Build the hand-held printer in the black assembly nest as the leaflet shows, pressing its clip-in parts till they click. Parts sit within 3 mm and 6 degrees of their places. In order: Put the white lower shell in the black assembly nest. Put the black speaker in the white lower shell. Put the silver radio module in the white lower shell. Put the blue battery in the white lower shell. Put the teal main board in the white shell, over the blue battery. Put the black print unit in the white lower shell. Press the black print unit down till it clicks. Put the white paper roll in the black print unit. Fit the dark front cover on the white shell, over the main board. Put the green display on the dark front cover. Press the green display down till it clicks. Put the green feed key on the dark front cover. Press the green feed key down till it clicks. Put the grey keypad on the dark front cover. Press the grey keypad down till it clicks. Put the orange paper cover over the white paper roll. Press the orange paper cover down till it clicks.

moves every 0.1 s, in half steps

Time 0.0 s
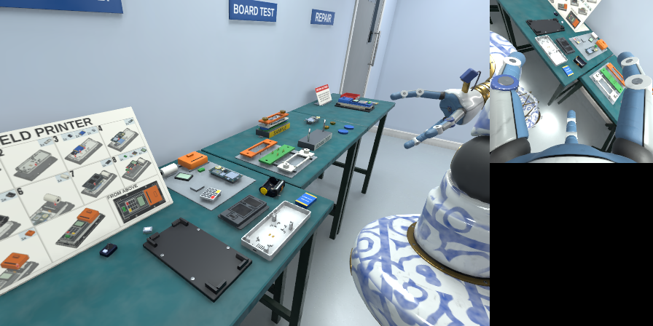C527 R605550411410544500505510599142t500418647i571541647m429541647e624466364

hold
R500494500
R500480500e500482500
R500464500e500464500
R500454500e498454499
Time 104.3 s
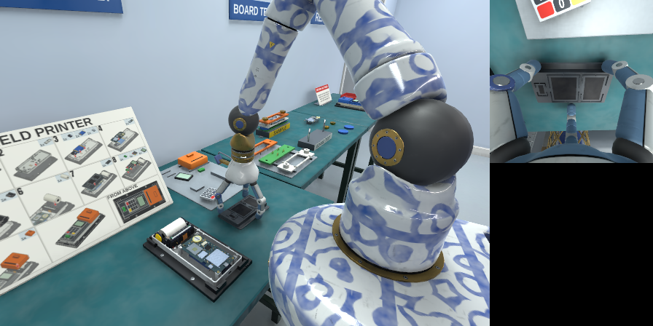C527 R502611407500600500594500535103t500440647i551530647m448530647e533474392

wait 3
R498500501
Rt500503500i498499500m502499500
R498500499502500501500t500509500i493496500m506496500
Rt500512500i490494500m510494500
Ri491495500m510494500
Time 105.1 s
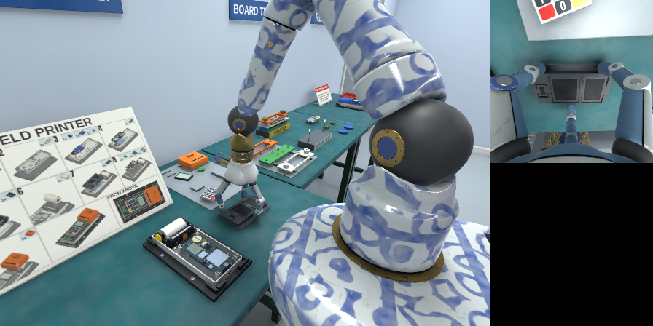C527 R501611407500600501594500535090t500448647i545526647m453528647e532474392

Ri496498500m500500499
Rt500505500i496498500
Rt500497500m503498500
Rt500499499i493497499m509494500
Rt500503499i489494498m514492499
Rt500505499m514492499
hold
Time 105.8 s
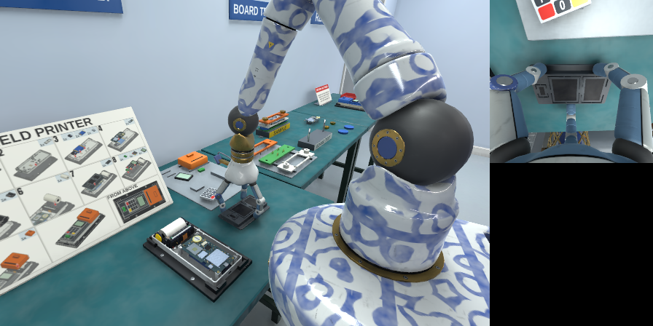C527 R501611407500600501594500535085t500450646i541521646m452527646e532474392

Rt500504500
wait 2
R500490500
R498478499500498500500
R498458491500492500500
R493444480500482500500
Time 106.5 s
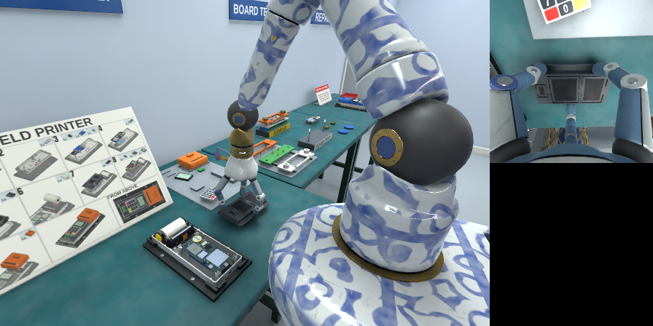C527 R501606406500600501593500537085t500449646i541521646m452527646e535471390

R483450456501458498500
R471466430499434498500
R464480412498418499500e489484472
R462486403498410499500
R460488396500406500500
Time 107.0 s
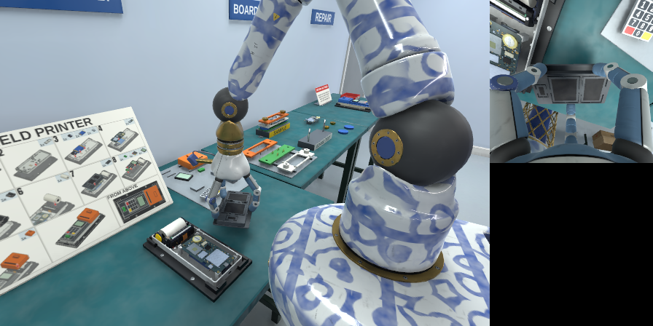C527 R493597388500600500555500584085t500449646i541521646m452527646e535464381

R459488398499406502500
R461488398498406501500
R462492403498410499500
R469510421498428499500
R476528442498446501500
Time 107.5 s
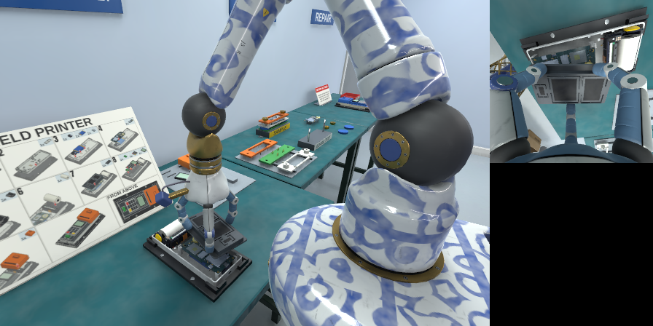C527 R484596362499600500476500597085t500449646i541521646m452527646e527466378

R486532467499468502500
R495526486500488500500
hold
R500504500
hold
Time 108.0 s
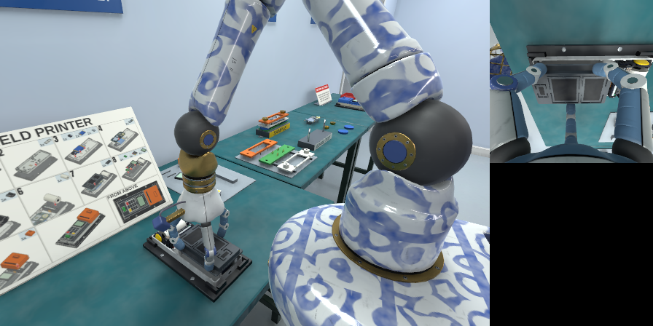C527 R482602358499600499462500593085t500449646i541521646m452527646e521469379

hold
hold
R498502499
R497504497
R499506498
R500506500
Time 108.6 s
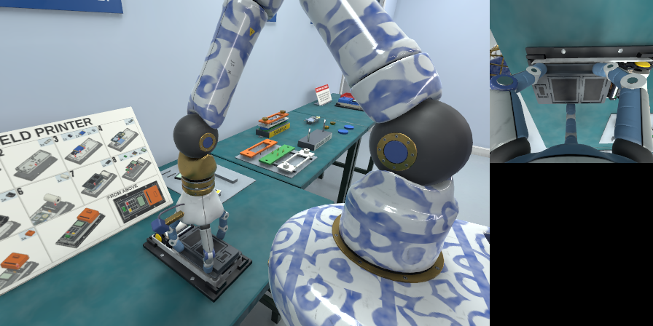C527 R481602357499600499462500593085t500449646i541521646m452527646e520470379

R500508500
R498510499
R498510499
R500506500
hold
hold
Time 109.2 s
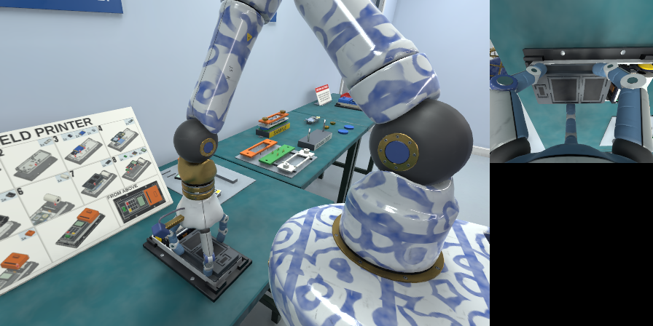C527 R481605357499600499462500593085t500449646i541521646m452527646e518471379

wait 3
R500502500
R500504500
R500510500
R500516500
R500522500
R499526502e480512497
R499526502e479510492
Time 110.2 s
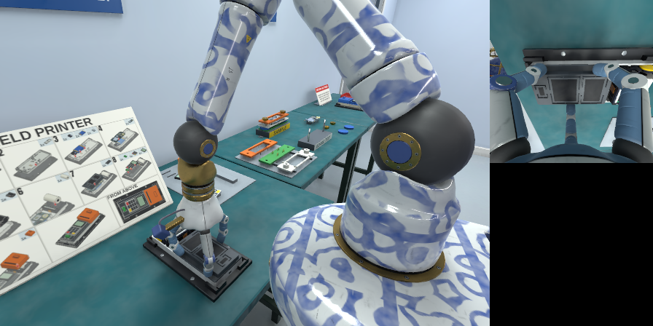C527 R481605357500600499462501593085t500450646i541521645m451527646e517472379

R499528502
hold
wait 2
R499524502
R499520502
R499512502
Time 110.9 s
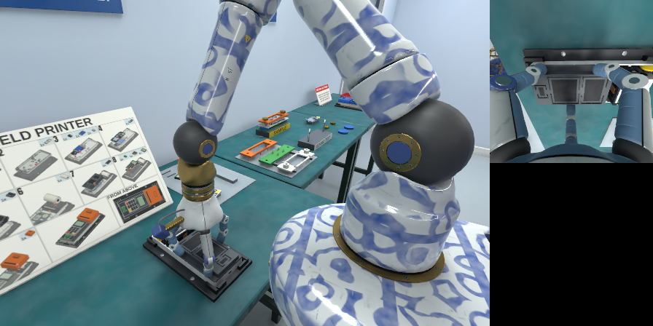C527 R481605357500600499462501593085t500450646i541521645m451527645e517472379

R499504502
R499500502
R500498500i491498500
R500498500t500501500i495501500m510496500
Rt500496500i503505501m503500501
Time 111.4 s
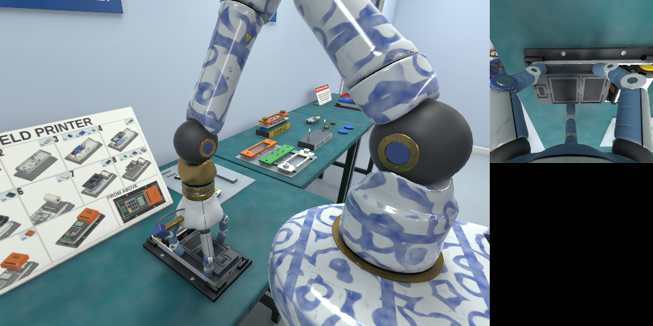C527 R481605357499600499462501593085t500449646i541521646m452527646e517471379

Rt500493500i509508500m498502500
Rt500493500i509508500m498503500
Ri508507500
Ri503503500
Rm499500500
Ri499499500
hold
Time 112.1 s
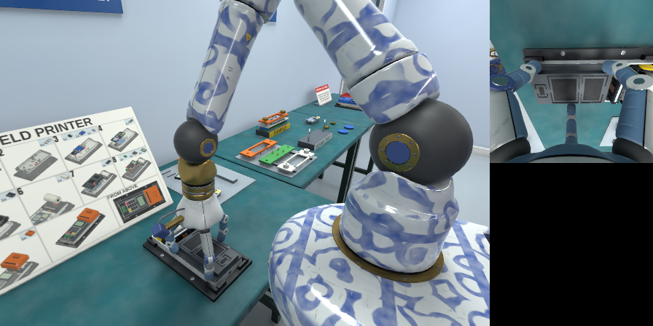C527 R481605357499600499462500593101t500441646i551529647m450529646e517471378

hold
R500494500
R500488500
hold
hold
hold
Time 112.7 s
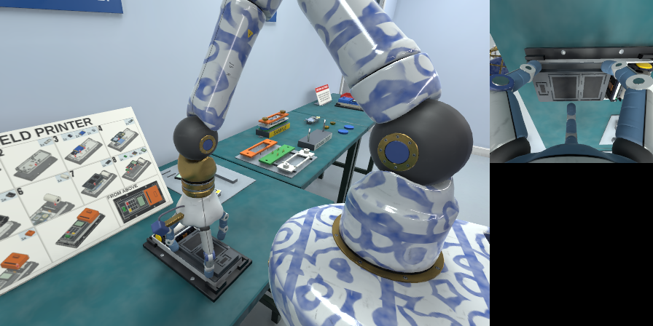C527 R481603357499600499462500593101t500441646i551529647m450529647e519470378

Rt500499500i501501500m499501500
Rt500493501i506504501m494504501
Rt500485502i513508502m487508502
Rt500481500i517510500m483510500
Rt500488500i514508499m486508499
Rt500491499
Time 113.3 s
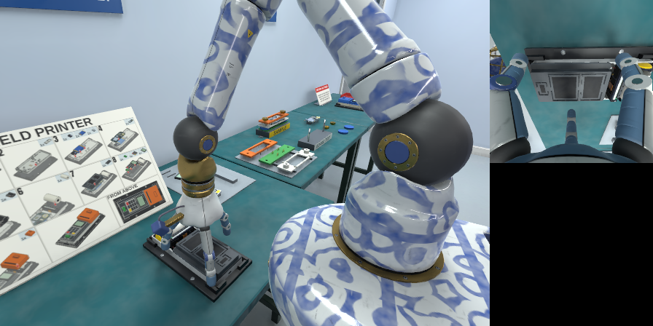C527 R481603357499600499462500593142t500421647i570541647m430541647e519470378

Rt500496499
hold
hold
R502492501
R502482501t500504500i497498500m503498500
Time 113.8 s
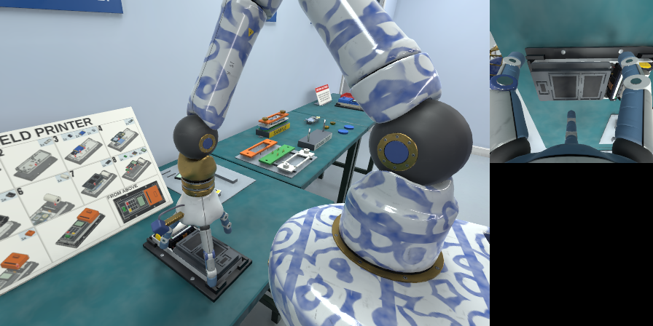C527 R481602357499600499462500593142t500418646i571541647m429541647e519470378

R500460500t500509500i492495500m508495500
R500438500t500512500i490494500m510494500
R501430502t500510500i491495499m509495499
R500434506t500507500i491495499m509495499
R491454525499502502500t500505500i491495500m509495500
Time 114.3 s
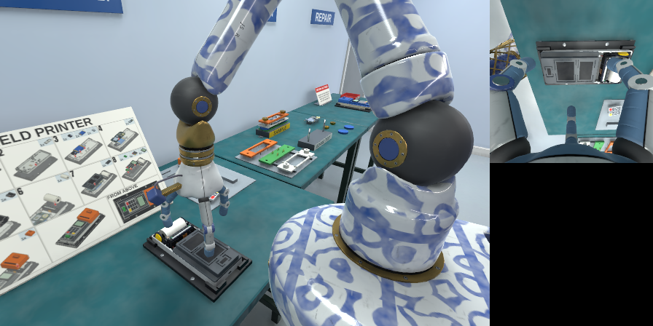C527 R481587359498600499463500593115t500433647i556533646m444533646e531462376

R485476550501502504500t500505500i490494500m510494500
R477492579503504505500t500506500i489494500m511494500
R471500602502506507500t500507500i490494500m510494500
R465502615502506509500t500508500i490494500m510494500
R463502621504506509500t500508500i490494496m510494496
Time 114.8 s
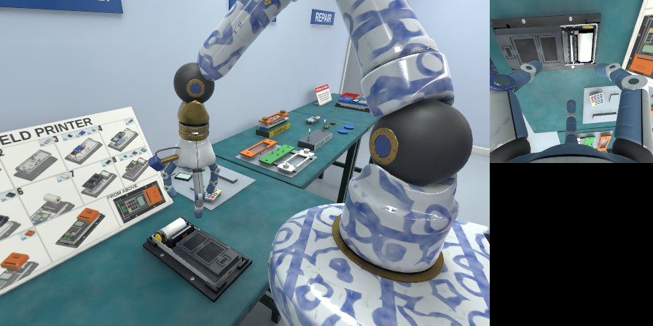C527 R473585383493600500467497594084t500444647i541524646m459524646e538466385

R465502621506506510500t500509500i490494492m510494492
R465502621506506510500t500509500i489494488m511494488e506534541
R465502621504506509500t500509498i496497494m504498494e504538540
R463502621504506509500t500511493i496498494m504498494
R463502621506506510500t500512489
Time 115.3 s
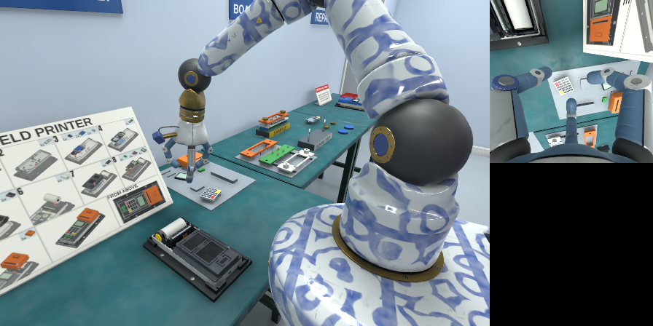C527 R464586415485599503472493596054t500460642i529517634m471517634e540477397

R463502621505506512500t500510490i499500500m501500500
R464502619503506511500t500506499i496498498m504497498
R464502619503506511500t500497503i500500499m500500499
R467504607504506509500t500500499m500500499
R472508590504506507500t500501495
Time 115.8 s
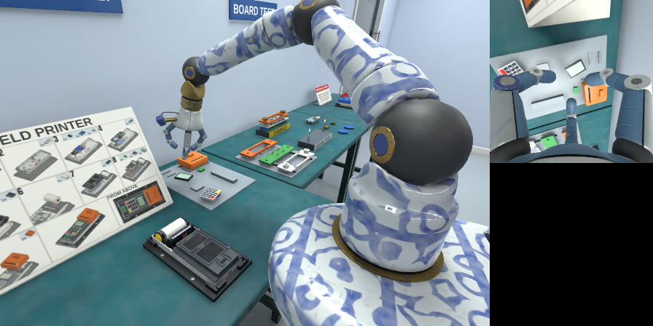C527 R454587445477597506478489597048t500466637i527516633m473516633e538494408

R480522559505504505500
R487540532
R495556511
R497562503t500500499
R498548499
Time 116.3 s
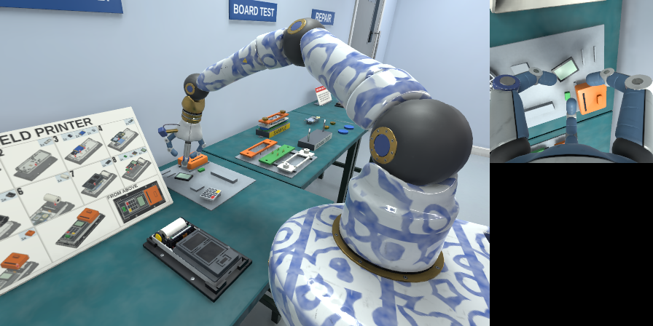C527 R452598451476597507480487597048t500468633i528516633m473516633e534505411

R500528500
R500510500
hold
hold
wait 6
R498506499
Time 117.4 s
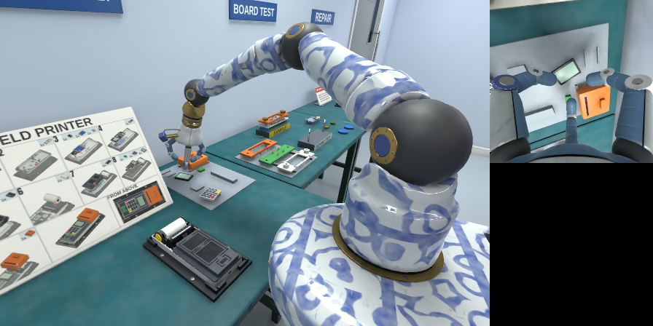C527 R452602451476597508480487597048t500468632i528516633m473516633e533507412

R496516499
R492528500499502502500
R488536499e484520500
R490534499
R493526502
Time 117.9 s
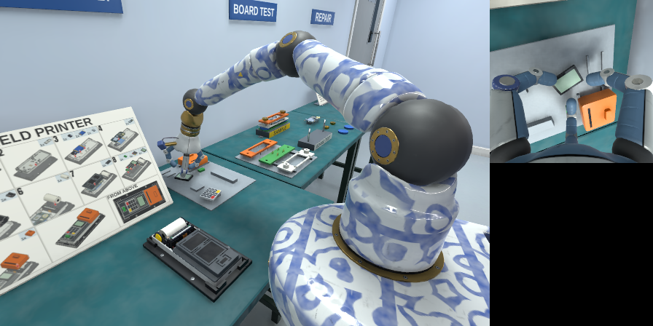C527 R450609451475597508481487597048t500468632i528516633m473516633e530511412

R495522503
R494522500
R496516501
R498508501
hold
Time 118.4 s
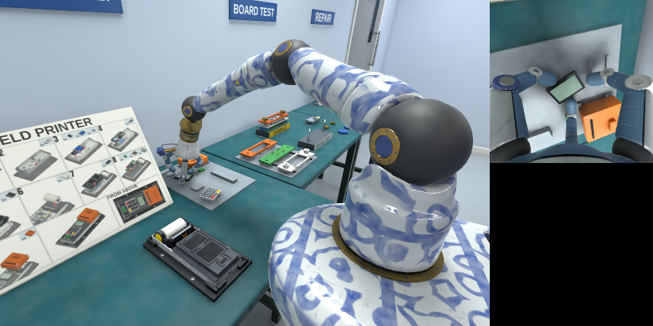C527 R449614451475596508481487597048t500468632i528516633m473516633e528515412

R500500500
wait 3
R500500500
R500502500501498498500t500502500i497498500m502498500
Rt500505500i496497500m504497500
Rt500504500i496497500m504497500
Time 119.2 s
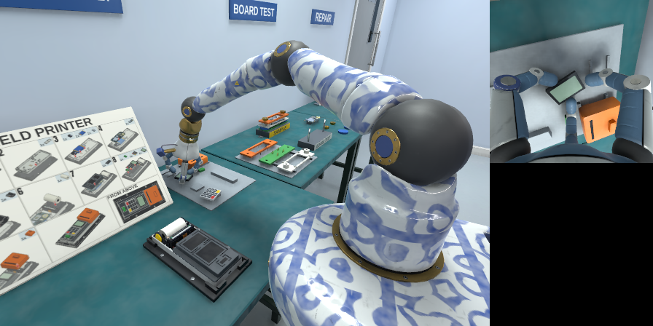C527 R449615451476597508480487597043t500470632i526515633m474515633e528516412

Ri496497500m505498500
Rt500502500i499500500m501500500
Rt500504499i498499499m503498498
Rt500505498i497498498m504496497
hold
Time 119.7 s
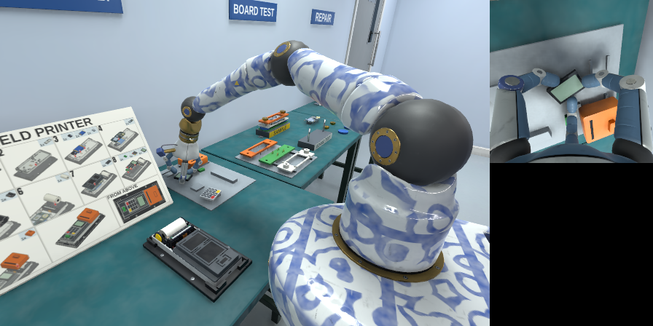C527 R449615451476597508480487597038t500472633i522512632m477515633e528516412

Rt500505498i497499498
hold
Ri499500500m504494497
R499498502
R499494502
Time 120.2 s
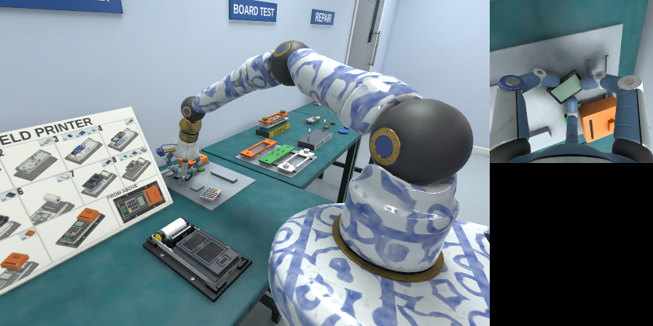C527 R449614452476597508480487597036t500472633i519511630m477515633e528516412

R500486500
R501464498
R502444499
R502426499
R501418498
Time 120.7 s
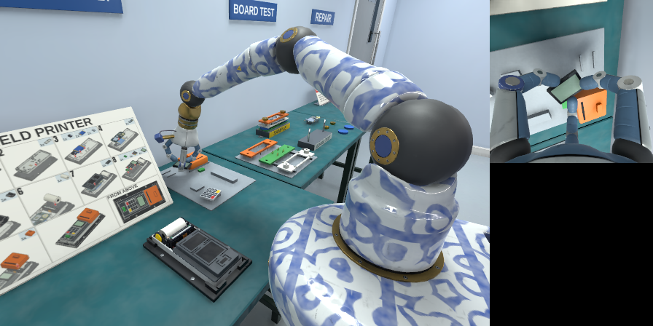C527 R449601452475597508480487597036t500472633i519511631m477515633e530509411

R499424496498502499500
R503438490498506499500
R510458472497518497500
R516476446495534497500e501438473
R524486417491554494500e493420457
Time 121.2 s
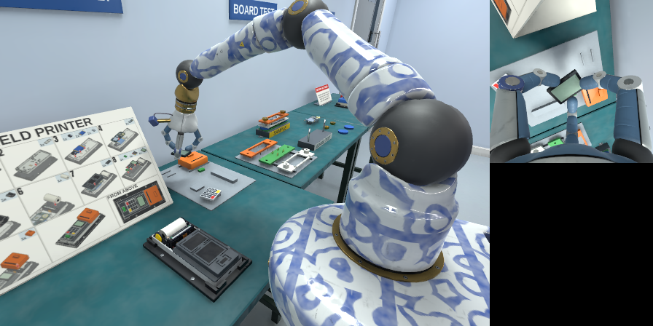C527 R452589443479597510498490599036t500472633i519511631m477515633e533496407

R532488395489568493500
R536486383492576492500m503493498
R538488382492578492500
R539488378494580492500
R539488380498580493500
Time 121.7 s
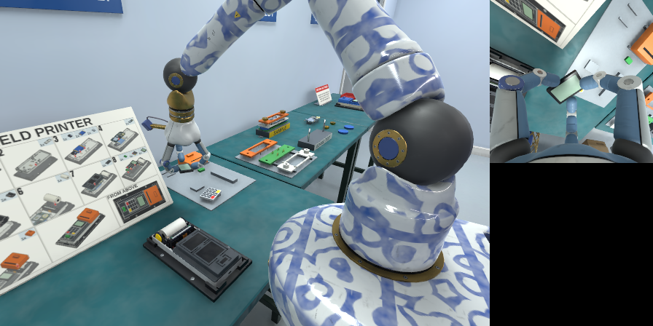C527 R462585413494599514563493577036t500472633i519511631m476515634e528473389

R537488379502580494500
R537488377502580494500
R537488377503580497500
R537488379507580496500
R535488387509574496500
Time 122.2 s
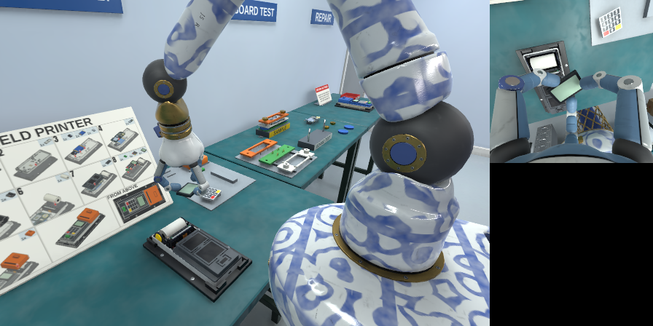C527 R472582384508598519597488521036t500472633i519511631m476514634e523461366

R529492398509566496500
R522506425507548498500
R512524456504528499500
R505550481501512498500
R500570494e448534507
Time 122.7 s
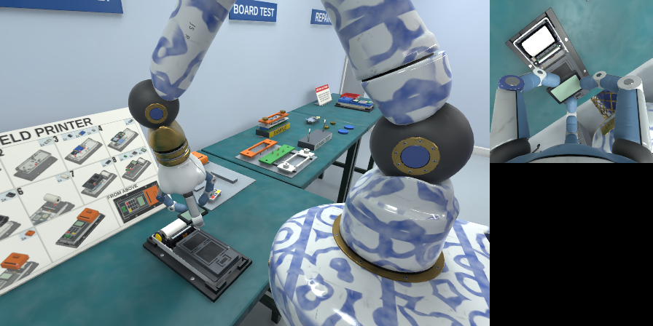C527 R478589368517596521598487483036t500472633i519511631m476514634e517461357

R499576498
R499568498
R500546500
R500524500
R500508500
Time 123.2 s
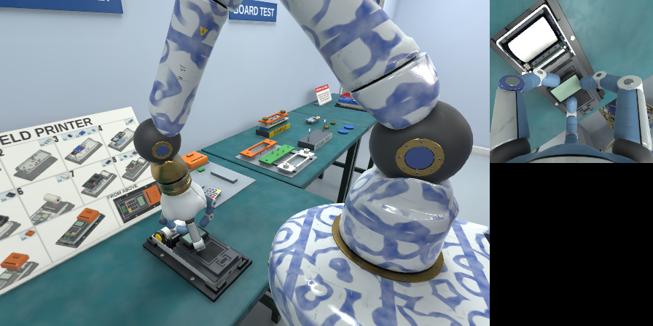C527 R478602367517596520598486483036t500472633i519511631m476514634e506469358

R500502500
hold
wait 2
R500502500501498498500
R500504500501496496500
R500506500
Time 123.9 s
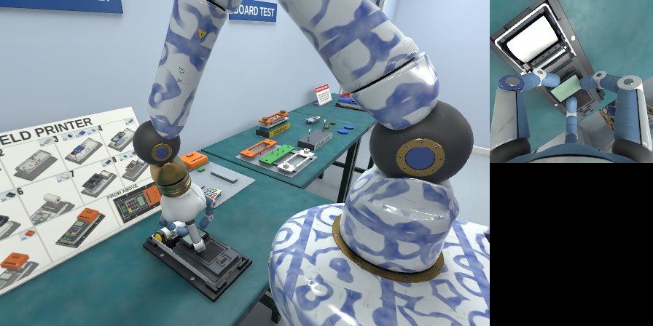C527 R477602368518596521598485485036t500472633i519511631m476514634e505470358

R500506500
R500506500
R500508500
R500506500
R500504500
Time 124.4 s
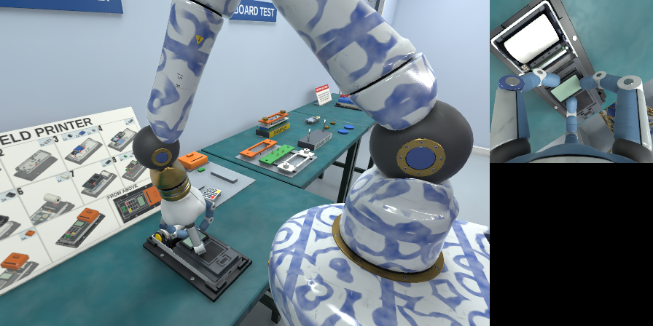C527 R477604368518596521598485485036t500472633i519511631m476515634e504471358

hold
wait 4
Rt500503499m502497499
Rt500501500m501500500
Rt500499500i501501500m499500500
Rt500498500i502501500m498501500
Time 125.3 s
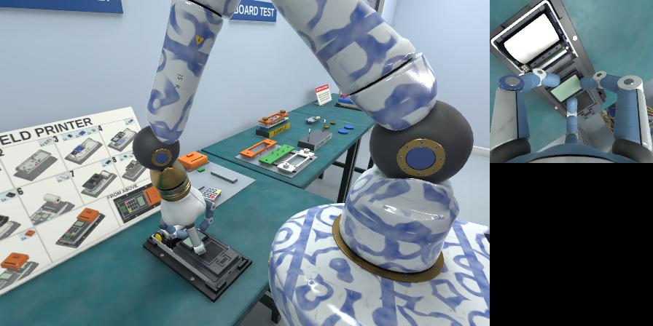C527 R477604367518596521598485485037t500472633i519512631m476515633e504471359

Rt500497500i503502500m497501500
Rt500496500i503502500m496502500
Rt500496500i503502500m495503501
Rm494503502
hold
Rm495502502
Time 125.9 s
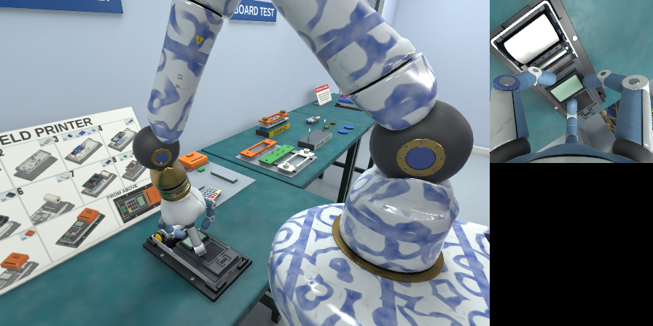C527 R477604368518596521598485485046t500467633i524514631m472517633e504471359

Rm495502503
Rm495502503
Rm494502503
R501498498
R502490499
R499486504m494502502
R493486512t500501500i502501501m501499499
